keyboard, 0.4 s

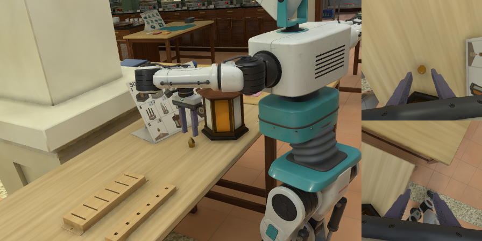R 458 529 1592, 0 100 0, 95 0 -32, 62. L -29 610 1343, 0 100 0, -69 0 72, 53. Base. Camera 1502, -4 38 92, 99 11 0

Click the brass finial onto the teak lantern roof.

L> f21 w1
